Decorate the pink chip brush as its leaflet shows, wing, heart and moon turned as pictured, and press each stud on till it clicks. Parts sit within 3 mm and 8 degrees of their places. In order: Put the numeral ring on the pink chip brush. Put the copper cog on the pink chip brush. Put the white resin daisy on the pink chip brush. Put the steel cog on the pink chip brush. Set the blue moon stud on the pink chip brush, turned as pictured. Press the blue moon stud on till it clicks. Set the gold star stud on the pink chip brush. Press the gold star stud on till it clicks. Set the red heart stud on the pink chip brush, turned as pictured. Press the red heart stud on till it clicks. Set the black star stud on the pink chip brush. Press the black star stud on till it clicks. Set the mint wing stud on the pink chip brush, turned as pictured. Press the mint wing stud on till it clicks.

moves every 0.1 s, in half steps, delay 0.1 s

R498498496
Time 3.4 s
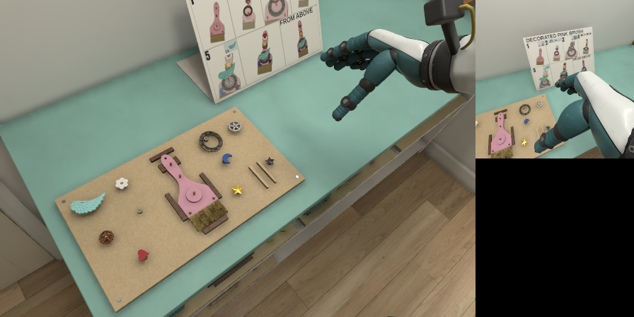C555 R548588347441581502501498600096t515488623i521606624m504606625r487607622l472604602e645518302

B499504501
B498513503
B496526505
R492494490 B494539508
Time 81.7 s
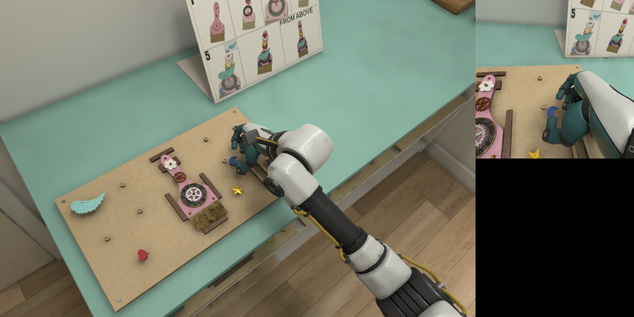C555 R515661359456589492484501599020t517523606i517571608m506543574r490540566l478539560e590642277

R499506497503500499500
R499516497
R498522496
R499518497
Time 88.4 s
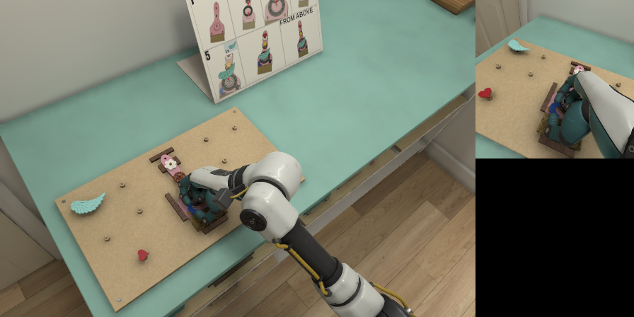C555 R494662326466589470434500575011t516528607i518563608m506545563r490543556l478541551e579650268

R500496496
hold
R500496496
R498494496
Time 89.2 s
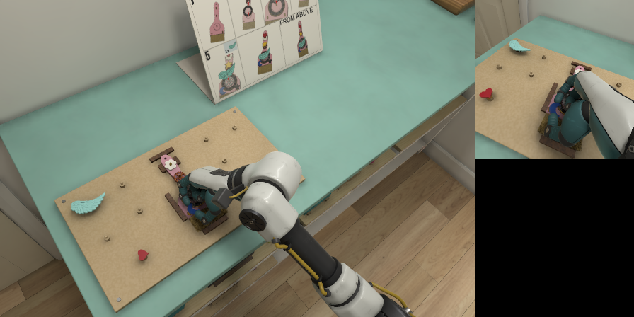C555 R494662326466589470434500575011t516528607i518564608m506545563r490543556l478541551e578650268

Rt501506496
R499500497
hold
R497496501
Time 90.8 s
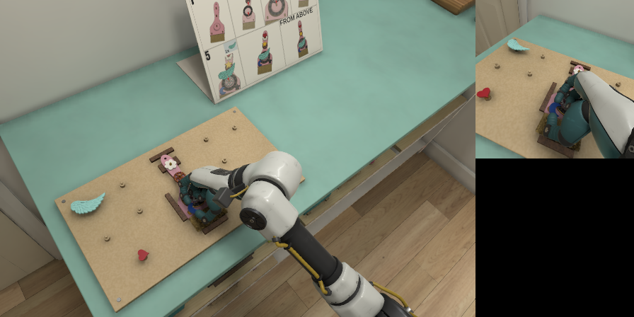C555 R494662326466589470434500575011t518528607i518564608m506545563r490543556l478541551e579649268

R499500497
R500498496
R500500496
R501500498
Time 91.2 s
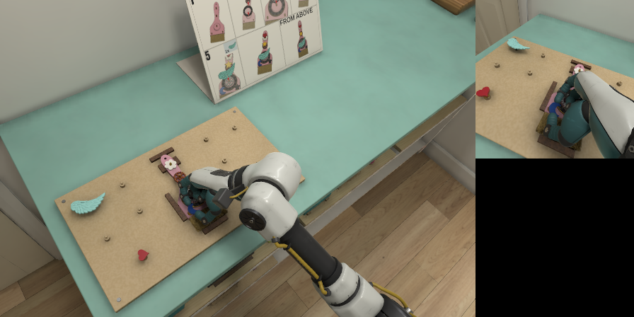C555 R494663326466589470434500575011t518528607i518564608m506545563r490543556l478541551e579650268

R499502497
R499502497
hold
R499502497
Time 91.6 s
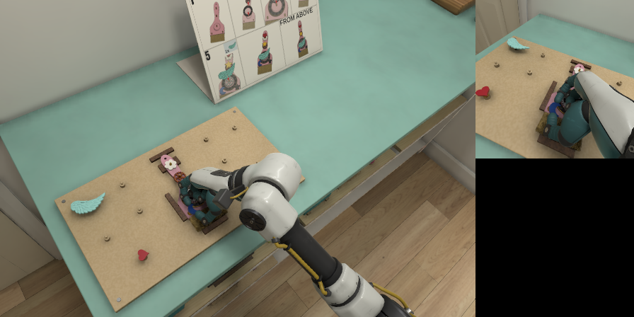C555 R494663326466589470434500575011t518528607i518564608m506545563r490543556l478541551e579650268

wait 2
R501500498
hold
R499496497
Rt498506496i502491496
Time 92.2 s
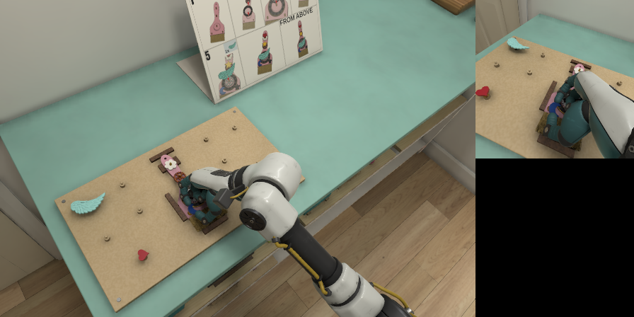C555 R494663326466589470434500575011t518528607i518564608m506545563r490543556l478541551e579650268

hold
hold
hold
R499498497500496500500
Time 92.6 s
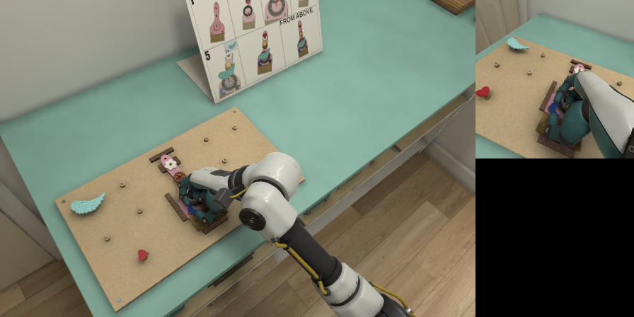C555 R494663326466589470434500575011t517529607i519564609m506545563r490543556l478541551e579650268

R499498497500490500500
R500498500500488500500
R501498498500488500500t500504498i500493497
Rt500501499i500497499
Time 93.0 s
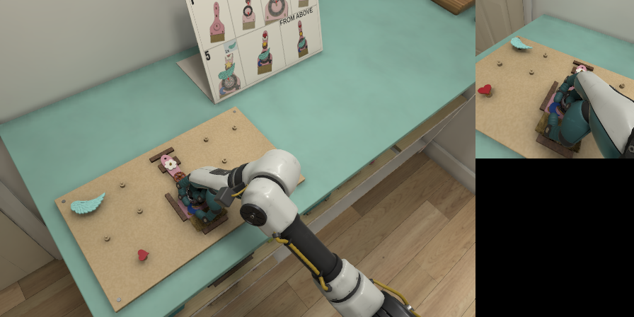C555 R494663326468589468430500572011t516529606i519564609m506545563r490543556l478541551e579649270

Rt500499500i500501500
Rt499496501i500503500
Rt499494500i500505500
R499496497
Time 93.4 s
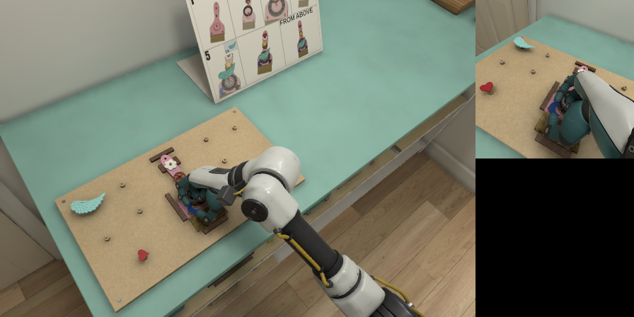C555 R494663326469589467428501569014t516526607i519566609m506545563r490543556l478541551e579648270

Rt500499499
Ri500501500
Rt500501500
Ri499501499m500499505r500499502l500499504
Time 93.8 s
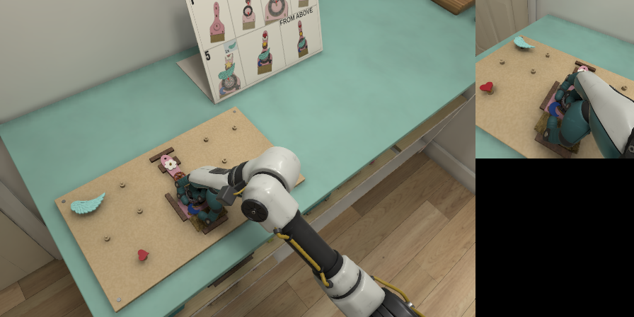C555 R494663326469589467428501569018t516524606i518569609m506545563r490543556l478541551e579648270

Rt501500500m500498507r500498506l500499503
Rm500499508r500499504l501498506
Ri499500500m500500506l501500503
Rm500500505r500500502l500500503
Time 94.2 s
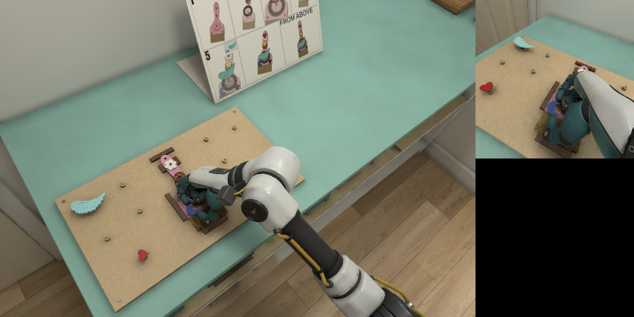C555 R494663326469589467428500569018t517524606i518570608m506544570r490541561l478540556e579648270

Rt501512500i501488500r500499505l500499503
hold
Rt500507500i500497499
Rt500500498i500499497m500500499l501500500
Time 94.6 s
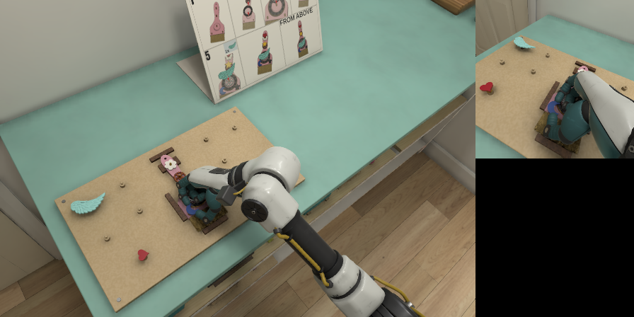C555 R494663326469589467428500569010t517529608i518564609m506543574r490540565l478539559e579648270

Rt500503496i501496496m500500497r500500497l501501498
Rt500505496i501494496
Ri501495498m500500497l501501497
Rt501507498i501493498m500500497r500500497
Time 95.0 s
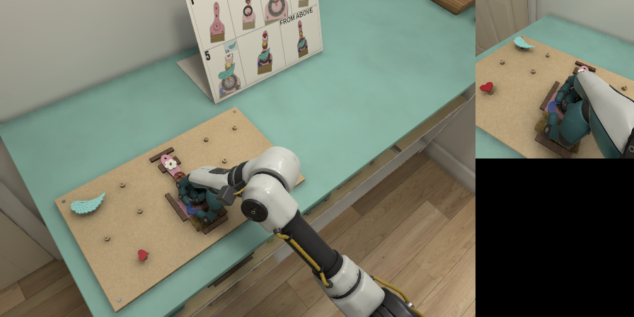C555 R494663326469589467428501569010t517529606i518565607m506543571r490540563l479540557e579648270

Rm500500497l501500498
Rm500500497r500500497l500500498
Rt501508497i501493498m500500497r500500497l500500498
hold
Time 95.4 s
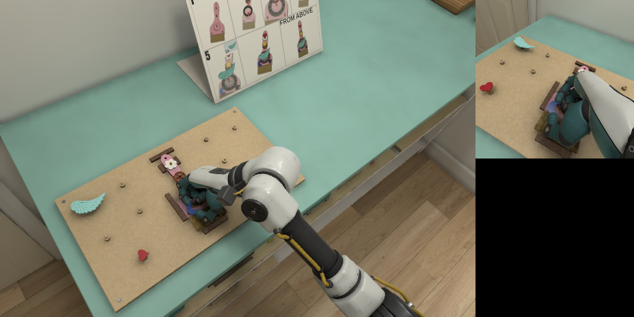C555 R494663326469589467428500569010t517529607i518564607m506544567r490540560l479540554e579648270

R499496497502506501500m500500497r500501497l500501498
R500496496502512501500
R500498496500516500500
R500496496500516500500t501506497i501495498m500501499l500500499
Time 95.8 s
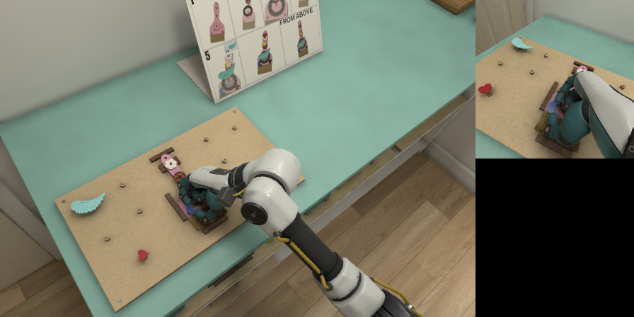C555 R494663326467589469432500573010t517529607i518564607m506544564r490541557l478541552e579649269

R499496497500512500500t500502499i500498499m500501500l500499500
Rt500499500i500501500m500500501r500500501l500500501
Rt500496500i500503500
Rt499494501i499504500
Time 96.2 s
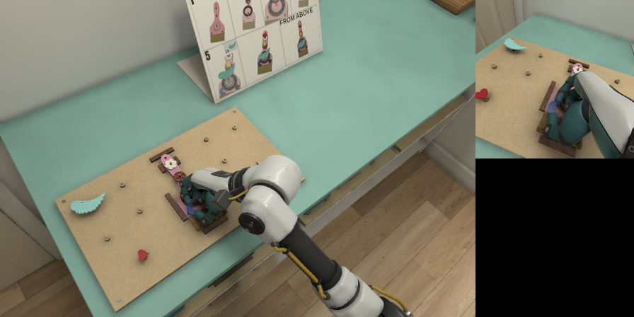C555 R494663326465589472437500578011t517529607i518564608m506544564r490541557l478540552e579650267

hold
Rt500498500i500503500m500499503r500500502l500500502
Rm500499504
Rt500501499i500501500m500500505r500499504
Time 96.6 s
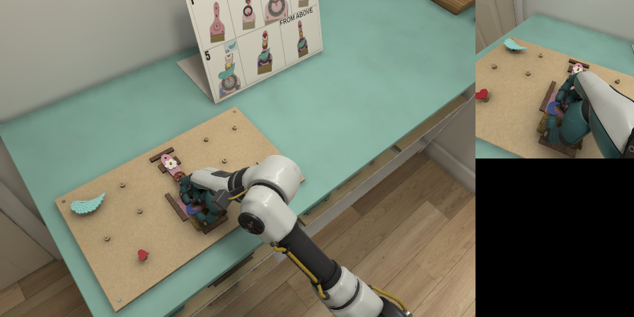C555 R494663326465589472437500578018t517523607i517569608m506543566r490541559l478541554e578650267

Rr500500502l500500502
Rr500500502
Rr500500501
Rl501499500
Rl501499500
hold
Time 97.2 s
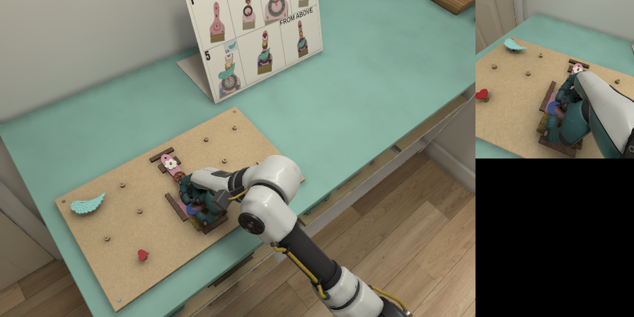C555 R494663326465589472437500578017t517524607i517569608m506543570r490540563l478540557e579650267

Rl500500501
R499500497
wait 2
R500492496
R499486494t500501500m500500504r500500503l501499503
R493484493t500503499i500497499m500500503r500500502l501499502
R489488491t501505498i501495498m500500499r500501499l501500499
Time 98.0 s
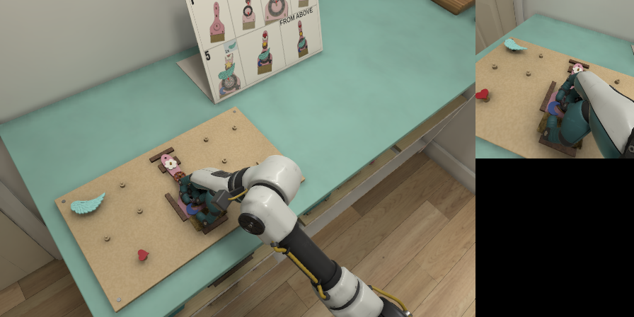C555 R494663326465589472437500578017t517524607i517569608m506543571r490540563l478540558e578650267

R492494490t500501500i500500501m500500501r500500501l500500501
Rt500501500i500499500m500500501r500500501l500500501
R499496497t500498501i500501501m500500503r500499503
Rt500501500i500497499m500501500r499500500
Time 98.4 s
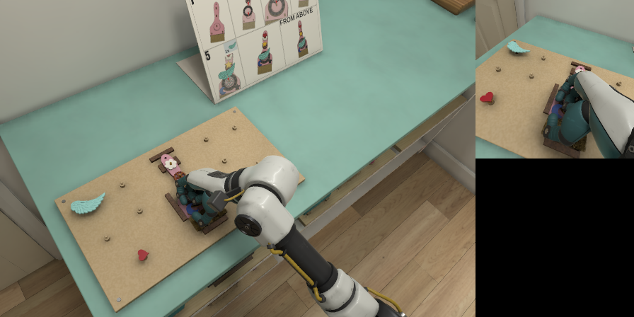C555 R492662325465589472437500578013t517527606i517567607m506543574r490540566l479539559e576651266

Rt501504500i501496500m500500501r500500501
Ri500496500
Ri500496501
Rt500502500i500496500
Rt500502500i501495500
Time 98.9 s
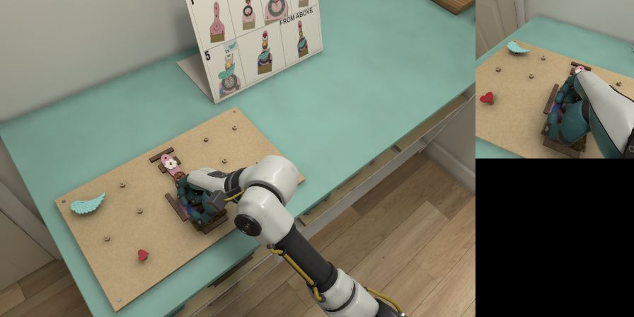C555 R492662325465589472437500578007t518531606i518562608m506543574r490540566l479539560e576651266

Rt500502500i501495500
Rt500503500i501495500
Rt500503500i500495500
Rt500503500i500495500
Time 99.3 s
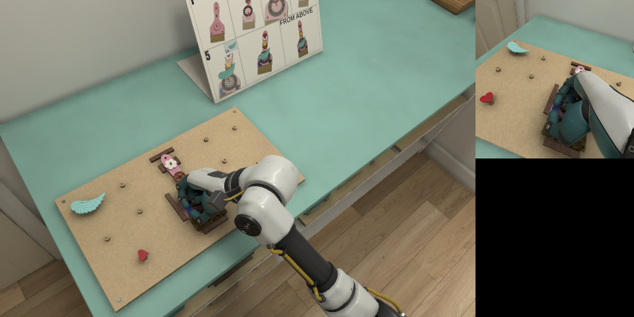C555 R492662325465589471437500578002t518533606i519557608m506543574r490540566l479539560e576651266

Rt500503500i500495500
Rt500503500
Rt500503500
Rt500503500
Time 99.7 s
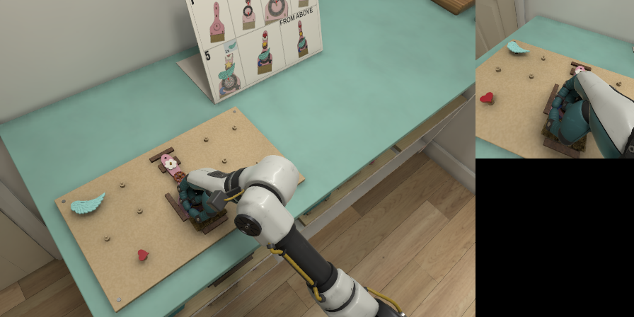C555 R492662325465589472437500578000t518537606i519552608m506543574r490540566l479539560e576651266

Rt500504500
R501502498t500504500
R501506498t500501499i500498499
R499510497t500502498i501497498m500500498r500500498l500500498
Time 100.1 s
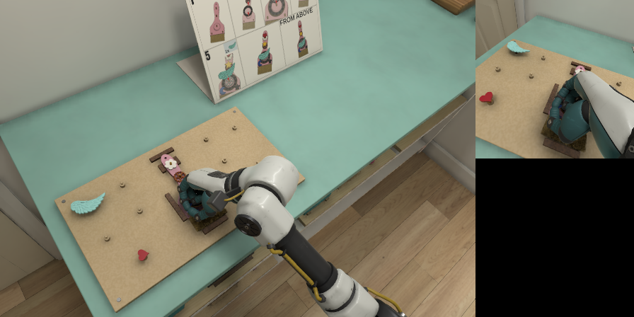C555 R492662325465589472437500578000t518540607i519552608m506543574r490540566l479539560e577651266

R499514497t500504498i501495497m500500497r500500497
R500516496t500504498i501495497m500500497l501500497
R502518497m500500497r500500497
R502522497m500500497r500500497l501501497
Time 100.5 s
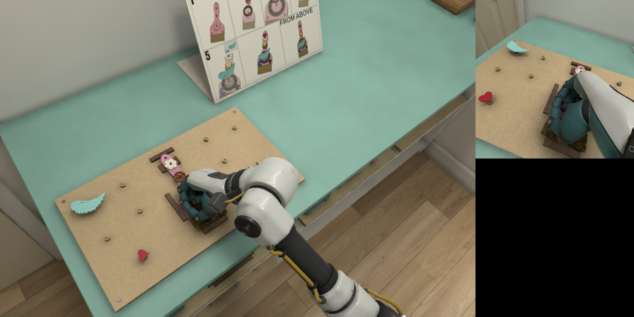C555 R492662325464589472437499578000t518540605i519551606m506543571r490540563l479539557e577651266

R500524496m500500497
Rm500500497r500500497l500500498
Rm500500497r500500497l500500498
Rm500500497l500500498
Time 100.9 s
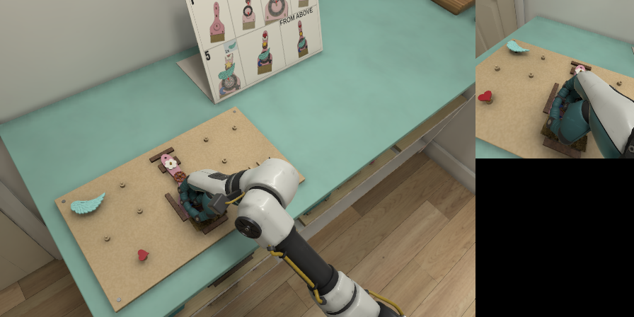C555 R492663325464589473437499578000t518539604i520550606m507544567r491540560l479540554e577651266

Rm500500497r499501497l500501498
hold
R500512496t500506499i501495499m500501498l500501499
R502496497m500501498r500501499l500501499
R514474504498504499500
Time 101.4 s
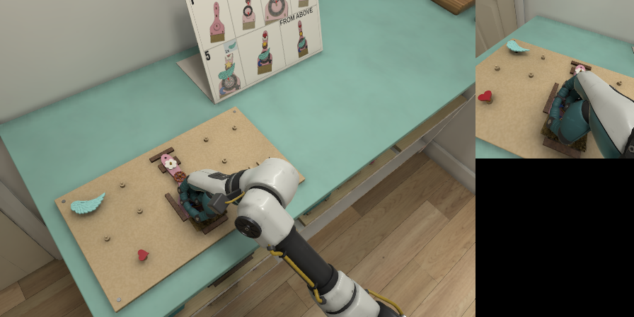C555 R493663325465589472437500578000t519540605i520551607m507544564r490541557l478541552e577651266

R534452517498510499500m500501499r500502499
R562446530500516500500t500504498i500496498m500500501r500501500
R581466540500522500500t500496501i499504500m500499505r500499502l500499501
R588494544498526499500t499488501i498515500m500499509r500498505l501498506
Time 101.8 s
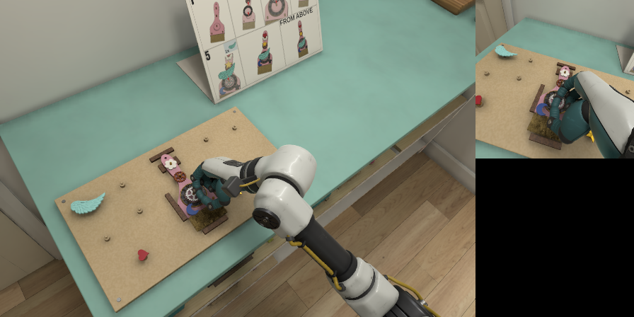C555 R503655331463589475446500584000t518539606i520551608m507544564r490542557l478541551e590645273

R584514544497526501500t499487499i498519500m500501507r500498509l500498505
R564528533498520499500t499488500i497515500m500500506
R536536518500510500500m500500504l500500502
R511530505i499502500
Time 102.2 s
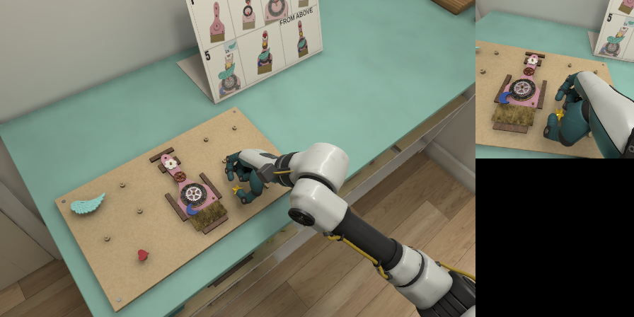C555 R516660339460589479457502590016t517525606i517569607m507544573r490540565l478539557e606638275

Rl501500502
hold
Rl500500502
hold
R501498498l500500501
R499506502502502501500
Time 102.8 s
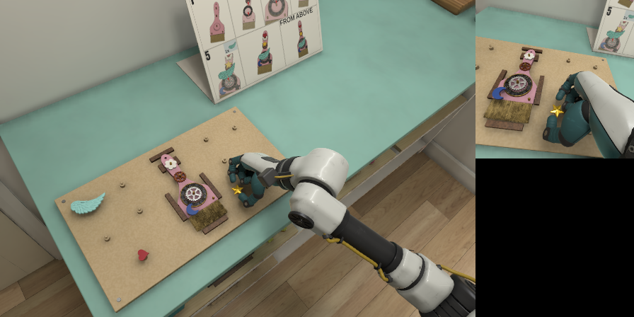C555 R517662339460589480458501591018t517524607i517570607m507544574r490540566l478539559e607639274

R498516503
R499520502502502501500
R498518499
R499510497
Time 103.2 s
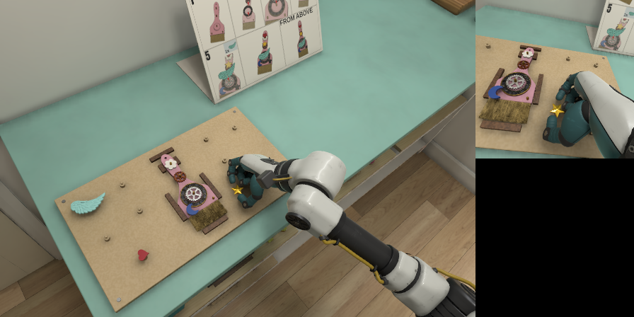C555 R516665340459589481458500591018t517524607i517570607m507544574r490540566l479539559e605641273

R499502497
hold
Rt501505499i501495500
hold
Rt501504500
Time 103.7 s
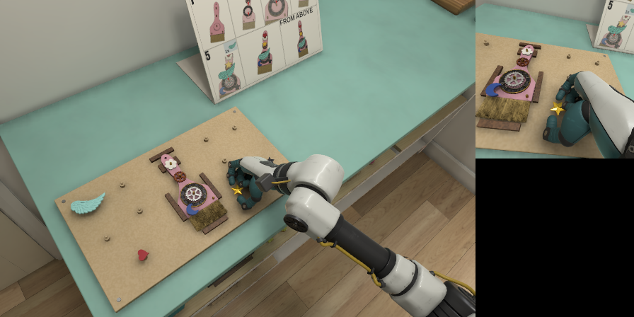C555 R516667340459589481459500591014t517526606i517567608m507544574r490540566l479539559e605642272

Rt500502500i500495500
Ri500495500
Rt500502500i500495500
Rt500503500i501495500
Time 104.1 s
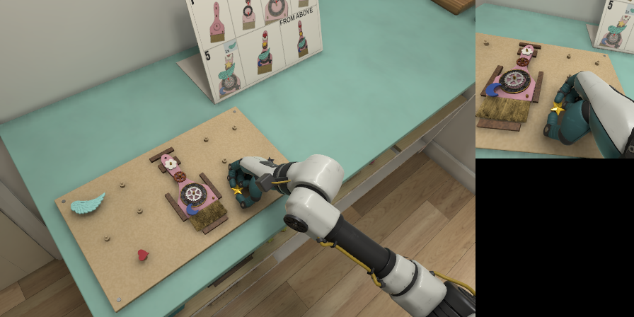C555 R516667340459589481459500591008t517530606i518561608m507544574r490540566l479539559e605642272

Rt500504500i501495500
Rt500504500i501495500
Rt500500499i500499499
Rt500502498i500497498m500500498r500501498l500500499
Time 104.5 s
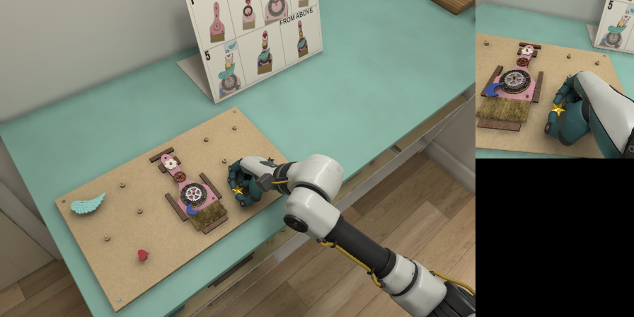C555 R516667340459589481459500591004t517532607i519558609m507544574r490540566l479539559e605642272

Rt501505497i501495496m500500497r500500497l501500497
hold
Rt501506498i501493497m500500497r500500497
Rm500500497r500500497l501500498
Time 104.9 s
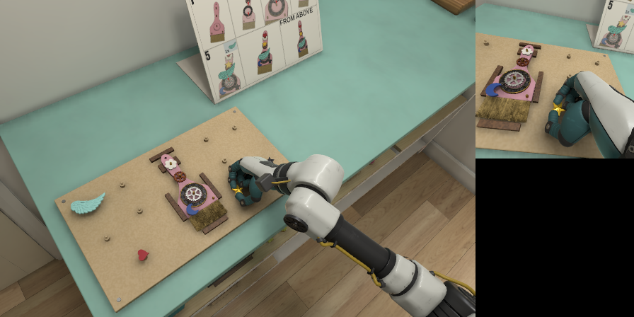C555 R516667340459589481459500591003t518533606i519558607m507544572r490540563l479539557e605642272

Rm500500497l501500498
Rm500500497r500500497l500500498
Rm500500497l500500498
R501488498
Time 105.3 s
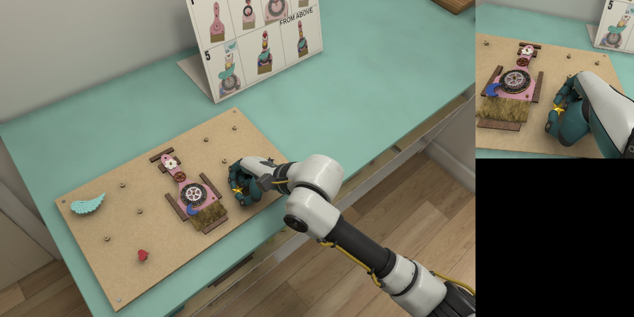C555 R516667340459589481459500591002t518533606i518558608m507544567r490540559l479539554e605642272

R499474497m500500497r500501498l500501498
R491456499501502498500
R477440502501506498500m500500497l500501498
R452438508502512501500m500501498r499501499
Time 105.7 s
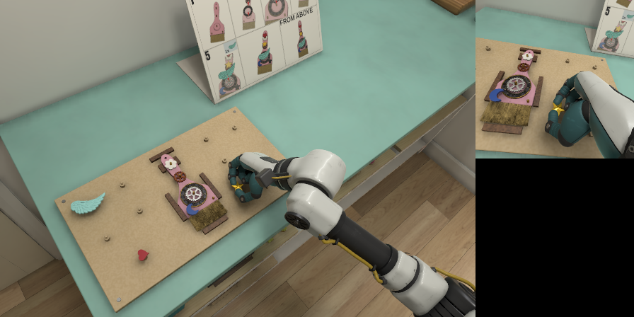C555 R515660340459589482460500592002t518533606i518558608m507544564r490541558l479540552e602641274

R429452512502520501500
R410474514500526500500
R403490514500526500500r500501499l500501499
R406504514500526500500
